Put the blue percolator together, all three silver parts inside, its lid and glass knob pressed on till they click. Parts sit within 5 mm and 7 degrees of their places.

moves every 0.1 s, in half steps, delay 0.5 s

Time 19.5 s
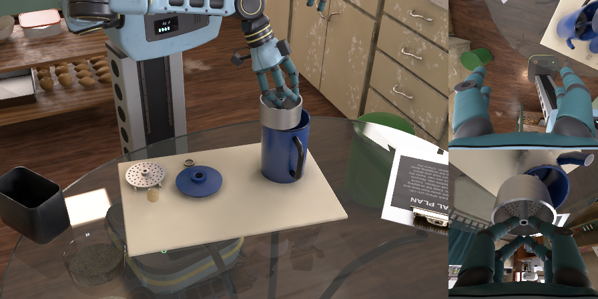C537 R536649502542588478545500589011t519487631i519515632m481507631r481495631e438590499 L569617564500600500418500443112t519566631i519434631m481434631r481566631e570587636

hold
hold
hold
hold
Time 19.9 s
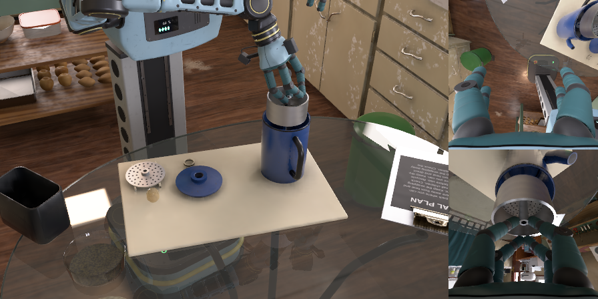C537 R540650507543588479545500589011t519487631i519515632m481507631r481495631e442589501 L569617564500600500418500443112t519566631i519434631m481434631r481566631e570587636

R496498501
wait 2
R496502501
R497506501
R497510501
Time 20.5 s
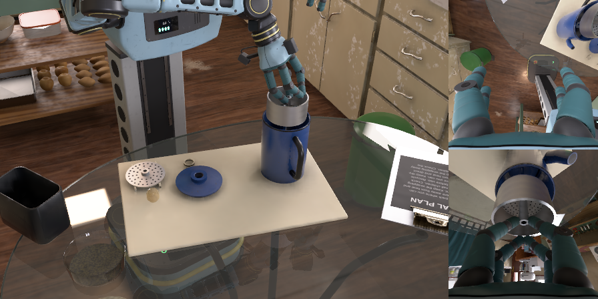C537 R539650507543588479544500590011t519487631i519515632m481507631r481495631e442589501 L569617564500600500418500443112t519566631i519434631m481434631r481566631e570587636

R497510501
R497510501
R497512501
R497512501
R496512501
R496510501
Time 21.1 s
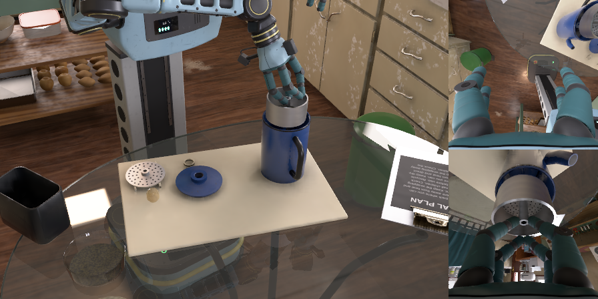C537 R539651507543588479545500590011t519487631i519515632m481507631r481495631e442590501 L569617564500600500418500443112t519566631i519434631m481434631r481566631e570587636

hold
hold
hold
hold
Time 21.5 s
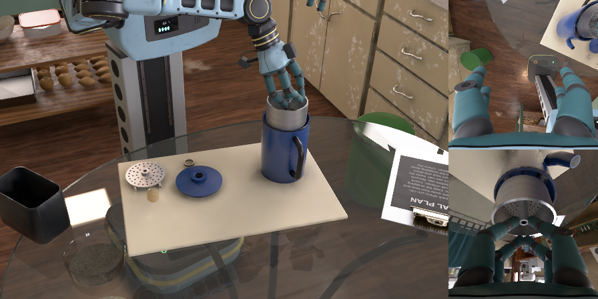C537 R540653507543588479544500590011t519487631i519515632m481507631r481495631e443590501 L569617564500600500418500443112t519566631i519434631m481434631r481566631e570587636

R497518501
R498538499
R498560499
R497570501
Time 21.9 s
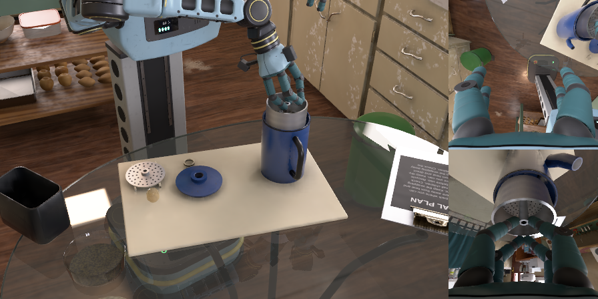C537 R539655507543588479545500590011t519487631i519515632m481507631r481495631e443591500 L569617564500600500418500443112t519566631i519434631m481434631r481566631e570587636

R497568501
R496556501
R496534501
R496516501
R497504501
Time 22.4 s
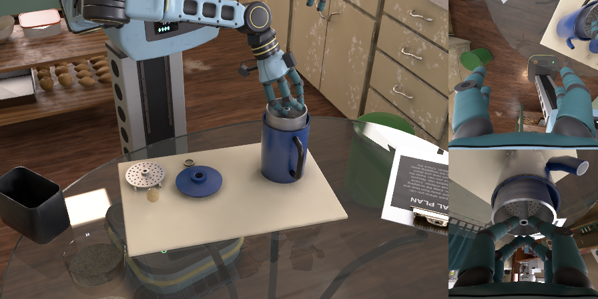C537 R540660507543588479544500590011t519487631i519515632m481507631r481495631e444593500 L569617564500600500418500443112t519566631i519434631m481434631r481566631e570587636

hold
hold
Rt500503499i500494498m500496499r500504499
Rt500501499i500498499m500499499r500501499
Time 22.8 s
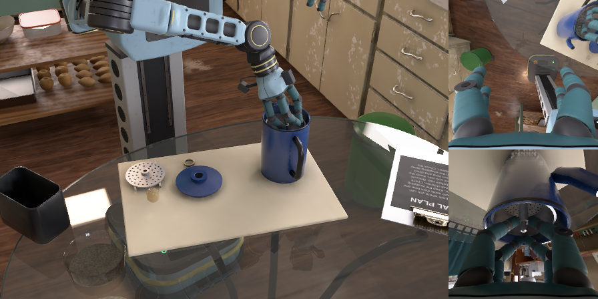C537 R539670507543588479545500590011t519487631i519515632m481507631r481495631e446597499 L569617564500600500418500443112t519566631i519434631m481434631r481566631e570587636

Rt500499500i500501500m500501500r500499500
Rt500497500i500503500m500503500r500497500
Rt500495500i500505500m500505500r500495500
Rt500495500m500508500r500490500
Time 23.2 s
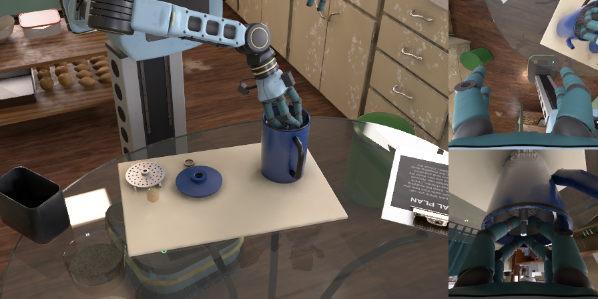C537 R540670507543588479544500590011t519487631i519515632m481507631r481495631e446597499 L569617564500600500418500443112t519566631i519434631m481434631r481566631e570587636

Rt500498500i500500499
Rt500501500
R497486501t500498499i500501499m500505500r500494500
R497464501t500498500
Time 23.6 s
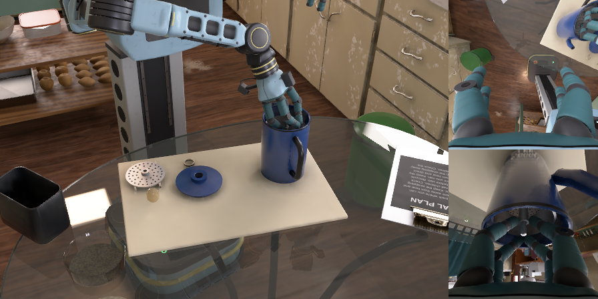C537 R540670507543588479544500590015t519485631i519517632m481509631r481493631e446597499 L569617564500600500418500443112t519566631i519434631m481434631r481566631e570587636

R496442501
R496430501m500502500e488470509
R477430498501500504500r500499500
R446440496504500508500
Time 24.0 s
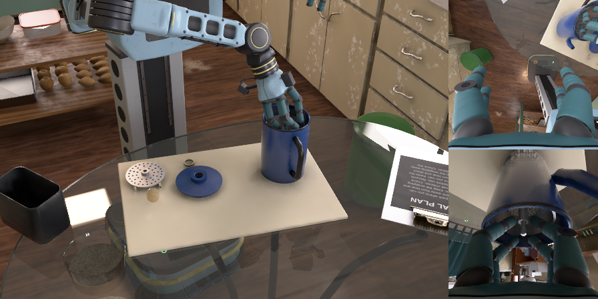C537 R540670507543588479544500590020t519482631i519518631m481517631r481483631e446597499 L569617564500600500418500443112t519566631i519434631m481434631r481566631e570587636

R413462493506500513500
R387490490508500513500
R374516490507500515500
R370536491507500515500
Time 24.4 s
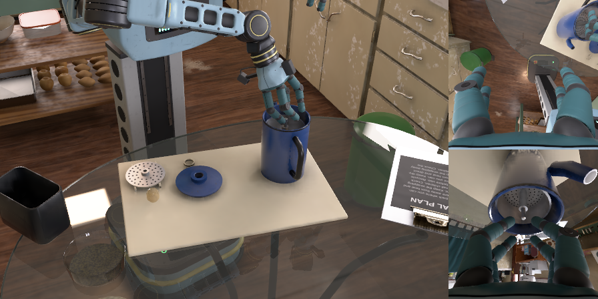C537 R539662507543588479544500590024t519480631i519520631m481520631r481480631e444594500 L569617564500600500418500443112t519566631i519434631m481434631r481566631e570587636

R370548491509500518500
R370554491509500518500
R372558491509500518500e412524486
R374562492509500518500e412526491
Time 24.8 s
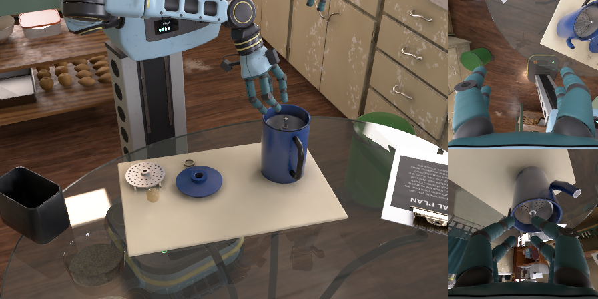C537 R526656506538590481544500590024t519480631i519520631m481520631r481480631e434590498 L569617564500600500418500443112t519566631i519434631m481434631r481566631e570587636

R375564493509502518500e413528495
R375566493507502517500e413534499
R377568493507500515500
R379570494509500516500e403564504
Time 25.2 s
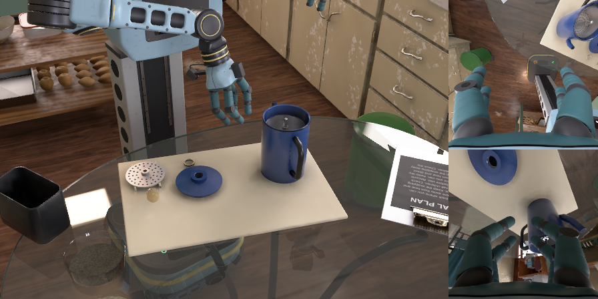C537 R505663504531594485544500590024t519480631i519520631m481520631r481480631e419592493 L569617564500600500418500443112t519566631i519434631m481434631r481566631e570587636

R382572493509500516500e406582509
R382574493509500518500e403592517
R390572493507500517500e413582525
R405566494505500515500e426570529
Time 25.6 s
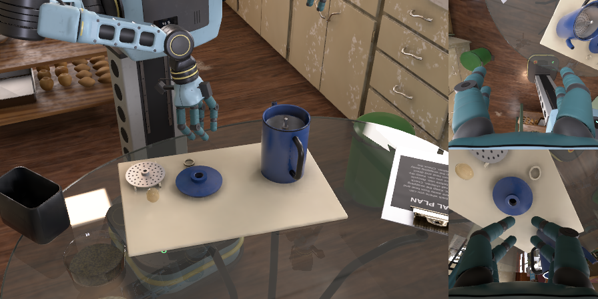C537 R485674502522597489545500589024t519480631i519520631m481520631r481480631e403596492 L569617564500600500418500443112t519566631i519434631m481434631r481566631e570587636

R429552497e448552527
hold
hold
R493502502
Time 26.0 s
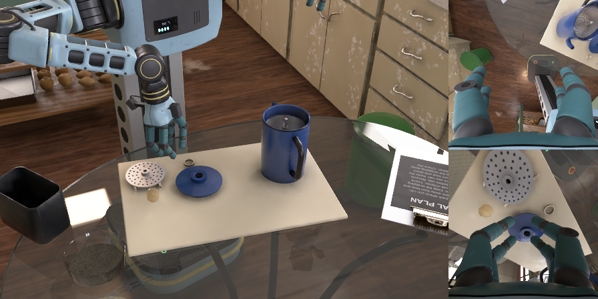C537 R464687501514599494544499590024t519480631i519520631m481520631r481480631e383612495 L569616564500600500418500443112t519566631i519434631m481434631r481566631e570587636

R497500501499500502500
hold
R499502502
R499516502
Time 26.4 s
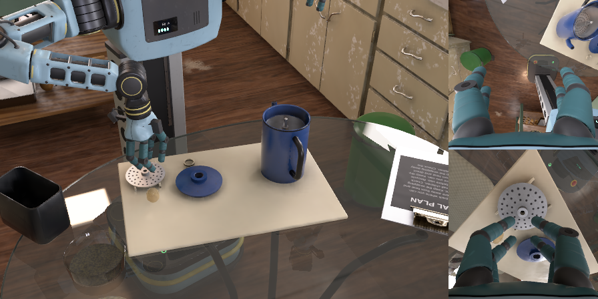C537 R455693500510599496545499590024t519480631i519520631m481520631r481480631e377618498 L569616564500600500418500443112t519566631i519434631m481434631r481566631e570588636

R499532502
R497540501
R497536501
R497524501
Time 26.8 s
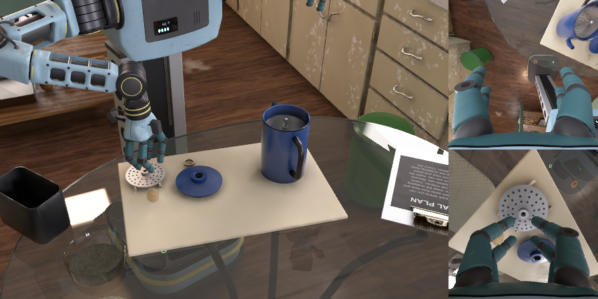C537 R455693500509599495545500590024t519480631i519520631m481520631r481480631e376618498 L569616564500600500418500443112t519566631i519434631m481434631r481566631e570588636

hold
hold
hold
hold
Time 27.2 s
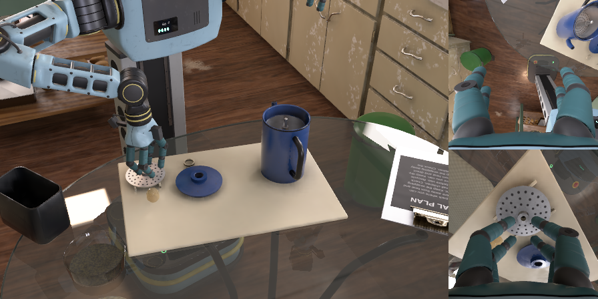C537 R455698500509600496545500590024t519480631i519520631m481520631r481480631e378619498 L569616564500600500418500443112t519566631i519434631m481434631r481566631e570588636

hold
hold
R501500503
Rt500500499
hold
R500500500
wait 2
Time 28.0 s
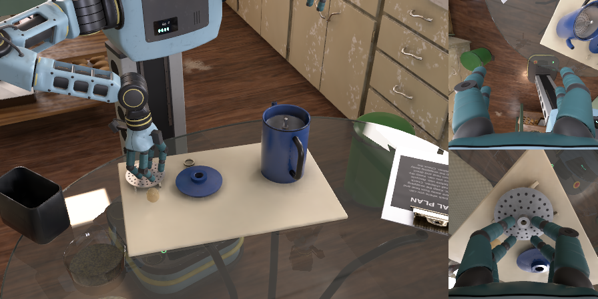C537 R455700500509600495545500590024t519480631i519520631m481520631r481480631e378620497 L569616564500600500418500443112t519566631i519434631m481434631r481566631e570588636

Rt500500501
Rt500503501i500496500m500496500r500505500
Rt500504500
Rt500505500i500496500m500496500r500505500
Rt500505500i500496500m500496500r500505500
R499500502t500501500i500500501m500496500r500505500
R499502502t500499500m500496500r500505500
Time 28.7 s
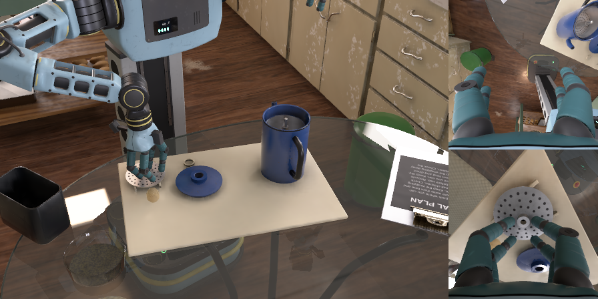C537 R455701500509600495545500590023t519480631i519520631m481520631r481481631e378620497 L569616564500600500418500443112t519566631i519434631m481434631r481566631e570588636

Rm500496500r500505500
Rm500496500r500505500
Ri500501500m500496500r500505500
Rm500496500r500505500
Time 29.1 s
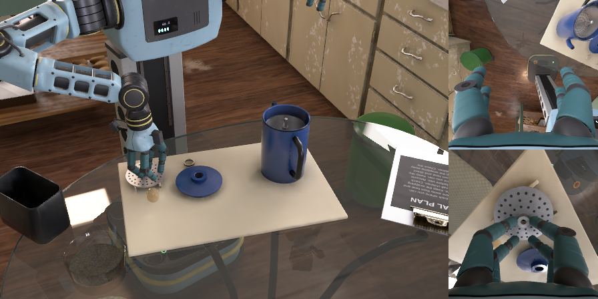C537 R455700500509600495545500590016t519484631i519517631m481515631r481486631e378620497 L569616564500600500418500443112t519566631i519434631m481434631r481566631e570588636

Rm500496500
Rm500496500
Rt500501499i500498499m500499499r500502499
Rt500505499i500493498m500494498r500507497
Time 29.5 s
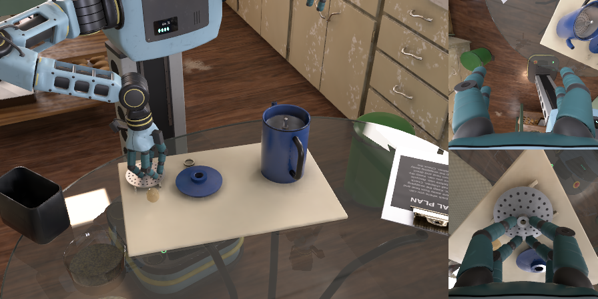C537 R455700500509600496545500590017t519483631i519517631m481510631r481492631e379620497 L569616564500600500418500443112t519566631i519434631m481434631r481566631e570588636

Rt500508497i500488496m500490495r500511494
hold
Rr500510495
Rt500506498
hold
R499502502
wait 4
R500480500
R504456501
R518422502t500505498i500491497m500492496r500508496
R537400504t500504499i500492498m500493497r500507497
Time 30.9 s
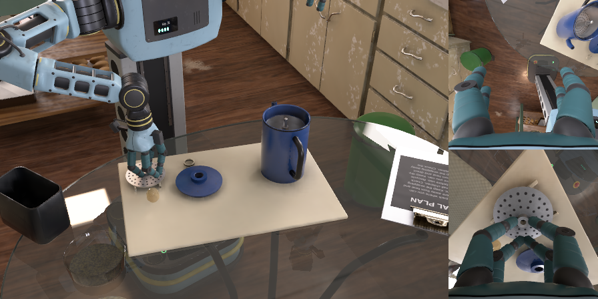C537 R455701500509600496545500590014t519484630i519515631m481507631r481496631e379620497 L569616564500600500418500443112t519566631i519434631m481434631r481566631e570588636

R561388507t500505498i500491497m500492496r500508496e551448475
R580388507t500506499i500490497m500491496r500510496
R597396508t500507498i500490496m500490496r500510495
R607406510
R616418513
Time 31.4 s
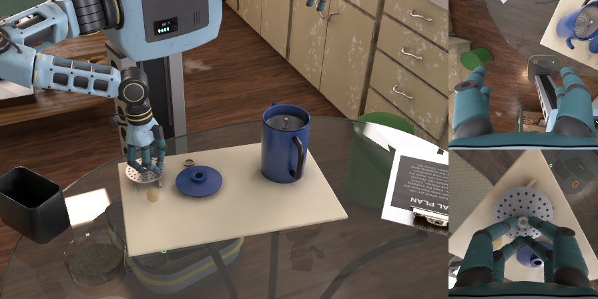C537 R456695500509599495545500589014t519485630i519515631m481507631r481496631e378619497 L569616564500600500418500443112t519566631i519434631m481434631r481566631e570588636

R623428513
R629438513e629456494
R631448512
R636458511
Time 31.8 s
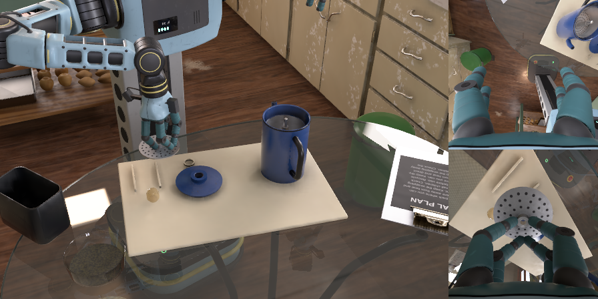C537 R470675501508600495545501589014t519485631i519515631m481507631r481496631e392608492 L569617564500600500418500443112t519566631i519434631m481434631r481566631e570587636

R638470512
R640480513
R640490513
R640498511
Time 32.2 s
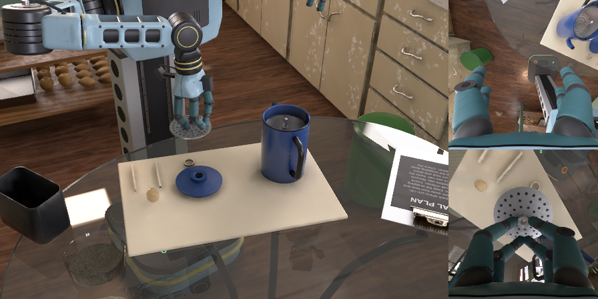C537 R490664503508600496545500589014t519485631i519515631m481507631r481496631e414600490 L569617564500600500418500443112t519566631i519434631m481434631r481566631e570587636

R636506511
R622512509
R601514508
R564512503
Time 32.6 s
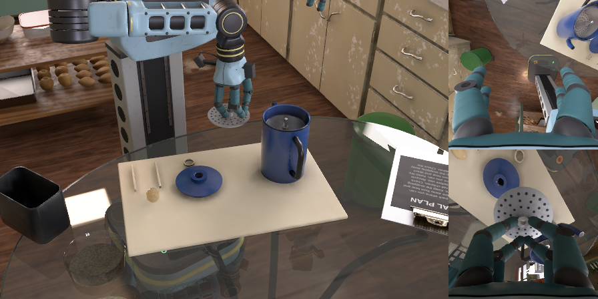C537 R510659504508600496545500590014t519485631i519515631m481507631r481496631e430598493 L569617564500600500418500443112t519566631i519434631m481434631r481566631e570587636

R532506500
hold
Rt500505498i500491497m500492496r500508496
Rt500503499i500495498m500495498r500505498
